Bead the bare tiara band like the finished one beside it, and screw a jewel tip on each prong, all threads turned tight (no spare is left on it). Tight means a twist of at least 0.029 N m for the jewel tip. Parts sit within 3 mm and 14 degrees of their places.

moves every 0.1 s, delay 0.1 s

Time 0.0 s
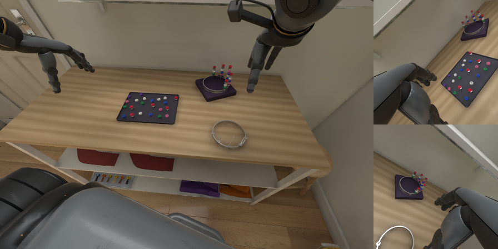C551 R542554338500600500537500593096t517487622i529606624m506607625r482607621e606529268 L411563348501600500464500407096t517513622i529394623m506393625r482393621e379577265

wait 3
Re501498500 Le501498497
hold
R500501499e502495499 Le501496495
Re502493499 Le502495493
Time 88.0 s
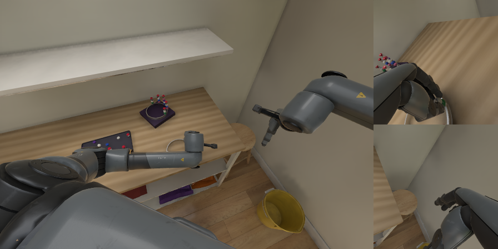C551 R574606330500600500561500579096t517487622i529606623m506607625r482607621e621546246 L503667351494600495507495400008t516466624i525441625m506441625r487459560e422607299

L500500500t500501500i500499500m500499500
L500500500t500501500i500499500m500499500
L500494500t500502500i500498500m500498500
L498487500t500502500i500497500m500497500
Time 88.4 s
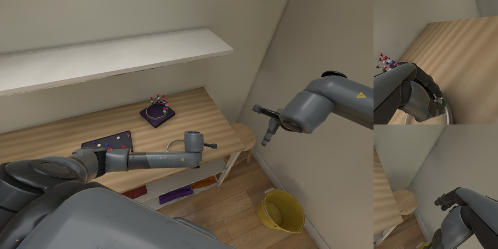C551 R574606330500600500561500579096t517487622i529606623m506607625r482607621e621546246 L503667351494600495507495400011t516468625i525440625m506440625r487459560e422607299

L491480501500502500500t500505500i501495500m500494500r500500501
L480478503499505500500t501505499i501495499r500501503e476485502
L462487507499509499500r500501505e459476497
L447498510500512499500t501501500i500498500r500501505e448467489
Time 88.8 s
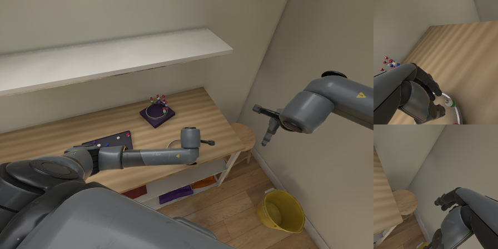C551 R574606330500600500561500579096t517487622i529606623m506607625r482607621e621546246 L498660351494600495504495400020t516472624i525436625m506435625r487459561e416603300

L440503510500513499500e447460484
L439503510500514498500t500499500r500500502e451453483
L439504510500514498500
L439503510500513499500
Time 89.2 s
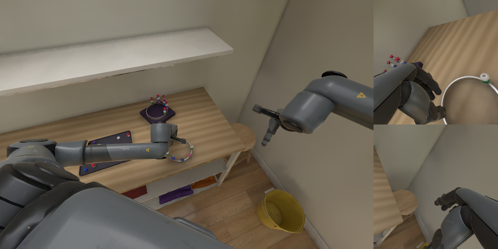C551 R575606330500600500561500579096t517487622i529606623m506607625r482607621e621546246 L474659356495600496484495401023t517473624i525434625m506434625r487460566e394586294

L439503510500513499500
L439504510500514499500
L439504510500514498500
L439503511500514498500
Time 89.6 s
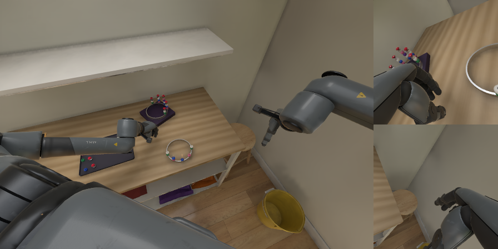C551 R574606330500600500561500579096t517487622i529606623m506607625r482607621e621546246 L447660360496600498463496407022t517472624i525434625m506434625r487460566e382565287

L440503510500514498500
L441504510500514498500
L440503511500513499500
L441502511500513499500e504496510
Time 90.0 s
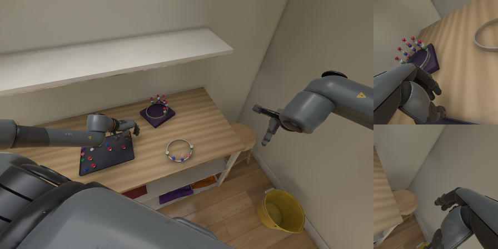C551 R574606330500600500561500579096t517487622i529606623m506607625r482607621e621546246 L420662365498600499444498417022t517472624i525434625m506434625r487460566e381552288

L447504508500513498500e503511507
L456508504499511499500
L474509504500506499500
L490511501500502500500
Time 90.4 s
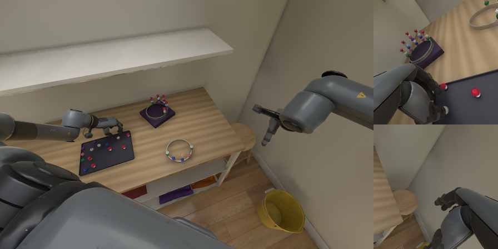C551 R574606330500600500561500579096t517487622i529606623m506607625r482607621e621546246 L397663369500600500429500429022t517472624i525434625m506434625r487460566e384554292

L498507501
L500502501
hold
hold
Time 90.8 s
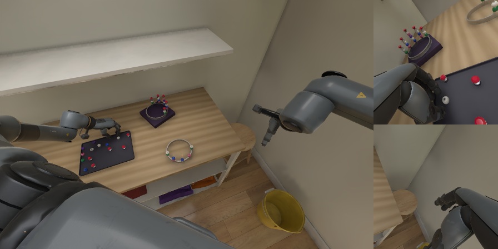C551 R574606330500600500561500579096t517487622i529606623m506607625r482607621e621546246 L394666370500600500428500431022t517472624i525434625m506434625r487460566e384558293

hold
Le498505496
Le496511490
Le496513489
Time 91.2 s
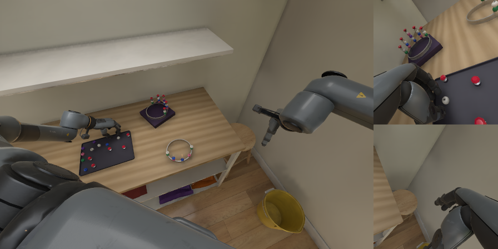C551 R574606330500600500561500579096t517487622i529606623m506607625r482607621e621546246 L394666370500600500428500431022t517472624i525434625m506434625r487460566e384559292

Le496516488
Le497517488
L500501500e498518489
Le499517489
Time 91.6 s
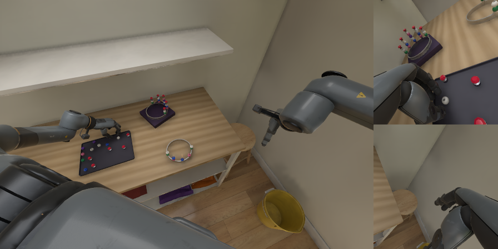C551 R574606330500600500561500579096t517487622i529606623m506607625r482607621e621546246 L394666370500600500428500431022t517472624i525434625m506434625r487460566e382565287

Le500518489
Le502520488
Le503520489
Le504520490
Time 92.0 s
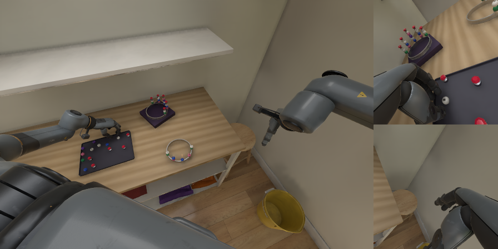C551 R574606330500600500561500579096t517487622i529606623m506607625r482607621e621546246 L394666370500600500428500431022t517472624i525434625m506434625r487460566e382573282

L501500501e505521491
Le507522491
Le508522492
L500500500e510523493
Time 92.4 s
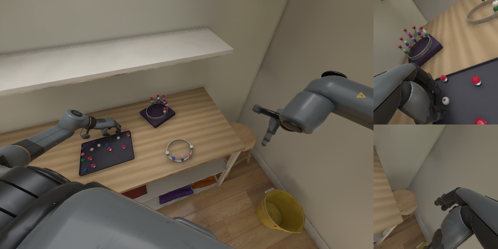C551 R574606330500600500561500579096t517487622i529606623m506607625r482607621e621546246 L394666370500600500428500431022t517472624i525434625m506434625r487460566e384583278

L501499501e512524494
Le514524495
Le516523497
L500500501e518523499
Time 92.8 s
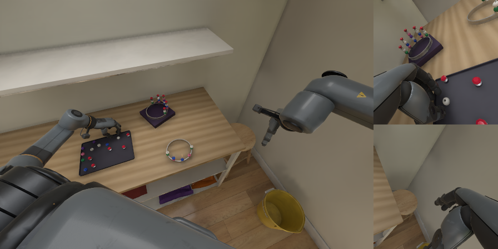C551 R574606330500600500561500579096t517487622i529606623m506607625r482607621e621546246 L394666370500600500428500431022t517472624i525434625m506434625r487460566e390593275

Le520523500
Le518519501
hold
hold
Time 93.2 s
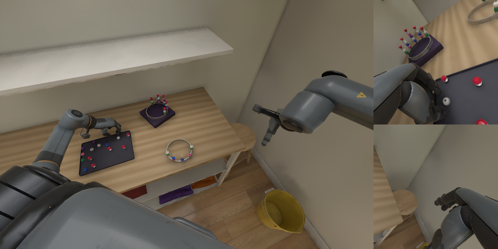C551 R574606330500600500561500579096t517487622i529606623m506607625r482607621e621546246 L394666370501600500428501430022t517472624i525434625m506434625r487460566e398603274

L500500500
L502503500
L505506500
L506511500
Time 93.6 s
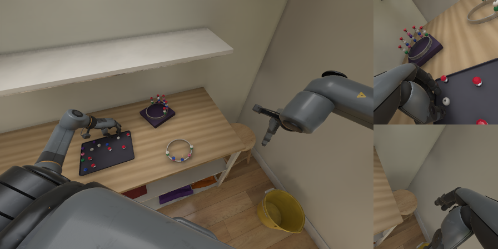C551 R574606330500600500561500579096t517487622i529606623m506607625r482607621e621546246 L394667370500600500428500431022t517472624i525434625m506434625r487460566e399603275

L505515499
L503514499
L501510499
L501505500
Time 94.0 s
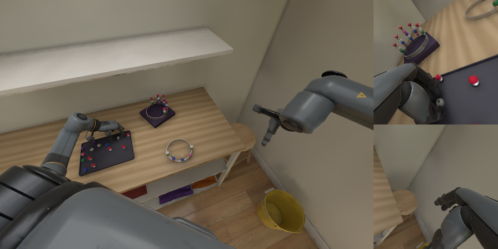C551 R574606330500600500561500579096t517487622i529606623m506607625r482607621e621546246 L396673370500600500428500430022t517472624i525434625m506434625r487460566e400605275

hold
Lm500499500
hold
hold
Le493494499
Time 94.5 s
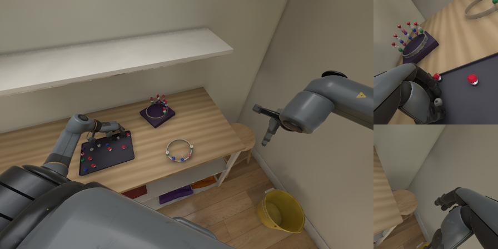C551 R574606330500600500561500579096t517487622i529606623m506607625r482607621e621546246 L396674370500600500428500430022t517472624i525434625m506434625r487460566e401605276

Le485486500
L499501499e482481501
Li500499500e483480502
L499501499e484480503
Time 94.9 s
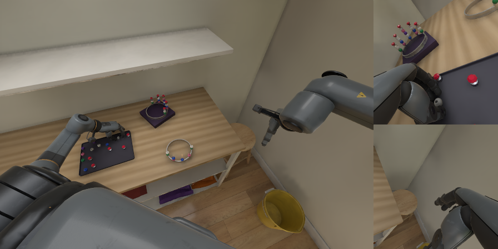C551 R574606330500600500561500579096t517487622i529606623m506607625r482607621e621546246 L396674370500600500428500430022t517472624i525434625m506434625r487460566e396600276

Le486480504
L500501499e488480505
L500501499e489480506
L500501499i500501500e491480507
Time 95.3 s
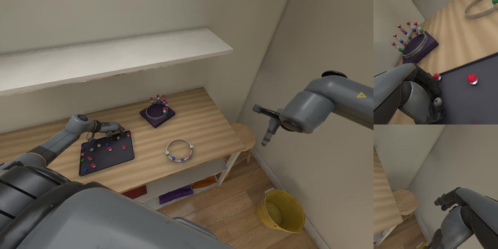C551 R574606330500600500561500579096t517487622i529606623m506607625r482607621e621546246 L396673370500600500428500430023t517472624i525433625m506434625r487460566e389591278

L500501499e492481509
L500501499m500501500e493480509
Le495482510
Le497484509
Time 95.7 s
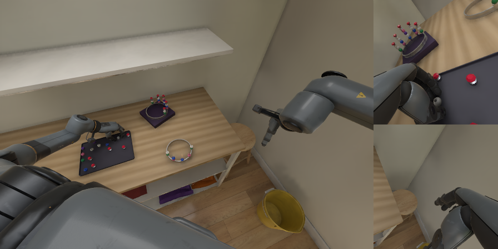C551 R574606330500600500561500579096t517487622i529606623m506607625r482607621e621546246 L396673370500600500428500430022t517472624i525433625m506434625r487460566e385582281

L500501500e497483511
Lm500499500e498482512
Le500484512
L501501500i500501499e501484512
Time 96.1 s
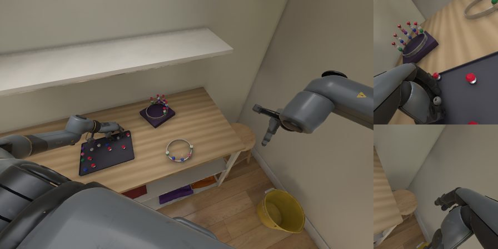C551 R574606330500600500561500579096t517487622i529606623m506607625r482607621e621546246 L396673370500600500428500430022t517472624i525434625m506434625r487460566e384574286

Le501486512
L501501500t500496500i500504500m500504500e501490510
Lt500495500m500505500e501495506
L501502500t500495500m500505500
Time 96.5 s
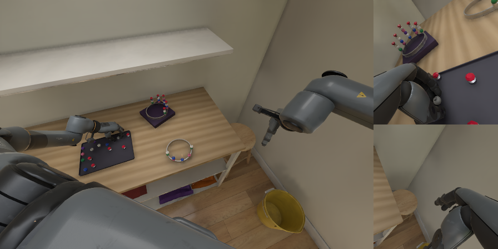C551 R574606330500600500561500579096t517487622i529606623m506607625r482607621e621546246 L396673370500600500428500430019t517471624i525436624m506435625r487460566e384568291

L501502500t500495500i500505500m500505500
Lt500495500m500505500
Lt500494500i500505500m500505500
Lt500499500i500501500m500503500
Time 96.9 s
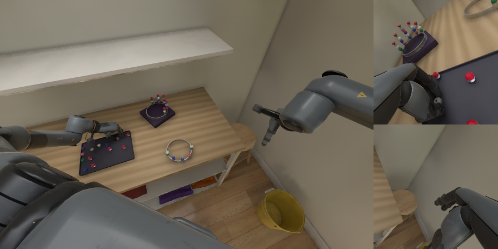C551 R574606330500600500561499579096t517487622i529606623m506607625r482607621e621546246 L395673370499600500428500430010t517467624i525440625m506441625r487460566e384567291

Lt500495498i500502499m500502499r500500499
Lt500493497i500503498m500502498r500500497
Lt500491498i500504499m500503499
L502500501m500503499r500500497
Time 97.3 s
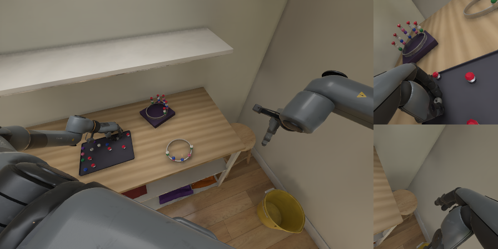C551 R574606330500600500561500579096t517487622i529606623m506607625r482607621e621546246 L395673370499600500428499430009t517467624i525441624m506442625r487460565e384567291

L502493501r500500497
L505484500500500499500
L512475497500498499500
L524473491500496500500t501493498m500504498r500499498
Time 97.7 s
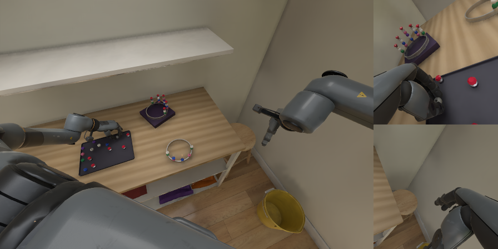C551 R574606330500600500561500579096t517487622i529606623m506607625r482607621e621546245 L397669369500600500429500430008t516466624i525440625m506442625r487460561e384564290

L541479485501493500500
L553488480501490500500
L558492478500489500500
L559492478500489499500
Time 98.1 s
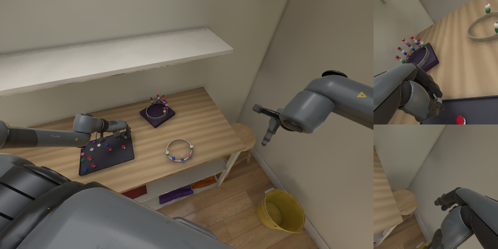C551 R574606330500600500561500579096t517487622i529606623m506607625r482607621e621546246 L416661362500600500438500422008t517466624i525440625m506442625r487459560e380552286

L558492478500490499500
L558492479501490500500
L559492479501489500500
L559492479500489500500e503533497
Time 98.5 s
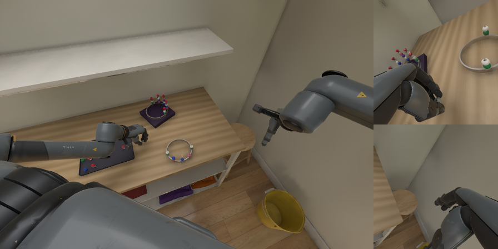C551 R574606330500600500561500579096t517487622i529606623m506607625r482607621e621546246 L442658352500600500451500413008t517466624i525440625m506442625r487459560e378557280

L558492479500490500500e509539502
L559492479500490500500e515549502
L558493478500489500500e522555504
L556493479500489500500e529555506
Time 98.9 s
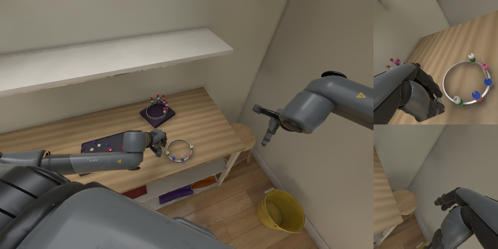C551 R574606330500600500561500579096t517487622i529606623m506607625r482607621e621546246 L468656342500600500466500406008t517466624i525440625m506442625r487459560e382576279

L551493481500491500500e533550506
L542494484500493500500e532540506
L528496489500495500500e524526504
L515498494500497500500e515514503
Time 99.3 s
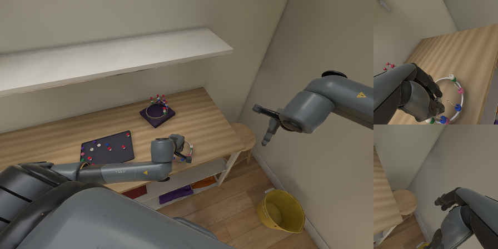C551 R574606330500600500561500579096t517487622i529606623m506607625r482607621e621546246 L488653334500600500479500402008t517466624i525440625m506442625r487459560e395597282

L505500498
L500501499
L500500500
hold
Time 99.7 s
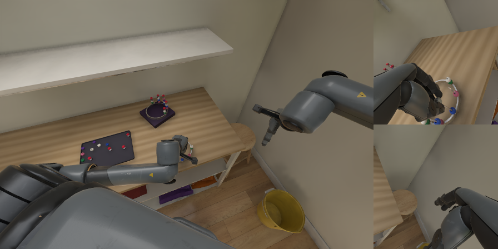C551 R574606330500600500561500579096t517487622i529606623m506607625r482607621e621546246 L491653333500600500481500402008t517466624i525440625m506442625r487459560e400601283

L500500500
L499501500
L499503500
L499503500
L499503499
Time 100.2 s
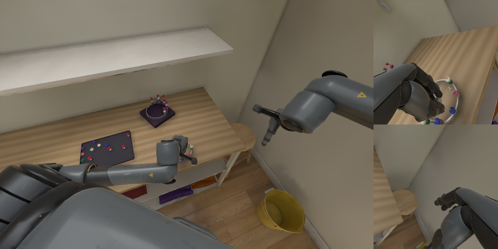C551 R574606330500600500561500579096t517487622i529606623m506607625r482607621e621546246 L491653334500600500481500402008t517466624i525440625m506442625r487459560e399601282

L500505499
L500508499
L500511500
L500515500
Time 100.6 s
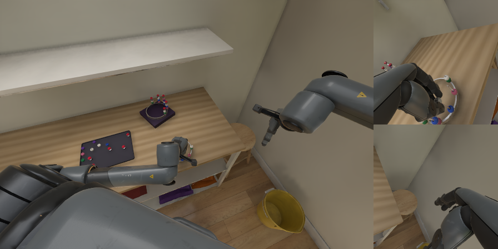C551 R574606330500600500561500579096t517487622i529606623m506607625r482607621e621546246 L491656333500600499481500402008t517466624i525440625m506442625r487459560e399601282

L500519500
L500521499
L500518499
L500512500
